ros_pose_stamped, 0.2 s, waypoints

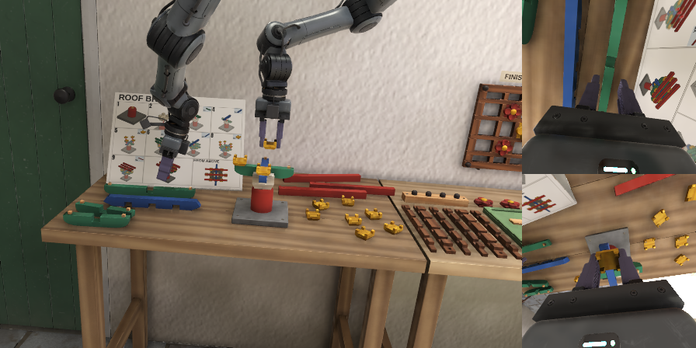R 336 4 192, 1 0 -100, -59 -81 0, 36. L 517 247 72, 14 22 -97, 85 -53 0, 34. Base. Camera -670 707 508, 79 -53 -32, -54 -84 7
right_pose: {position: {x: 0.3364, y: 0.0038, z: 0.1919}, orientation: {x: -0.951, y: 0.310, z: -0.003, w: 0.001}}
right_gripper: {position: 0.0355}
left_pose: {position: {x: 0.5174, y: 0.2470, z: 0.0722}, orientation: {x: -0.867, y: -0.481, z: -0.114, w: 0.062}}
left_gripper: {position: 0.0345}
base: {forward: 0.0000, left: 0.0000, turn_left: 0.000}

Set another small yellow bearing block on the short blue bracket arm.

right_pose: {position: {x: 0.3393, y: 0.0137, z: 0.1837}, orientation: {x: -0.953, y: 0.302, z: 0.000, w: 0.001}}
right_gripper: {position: 0.0000}
left_pose: {position: {x: 0.5167, y: 0.2467, z: 0.0720}, orientation: {x: -0.867, y: -0.481, z: -0.114, w: 0.062}}
base: {forward: 0.0000, left: 0.0001, turn_left: 0.000}
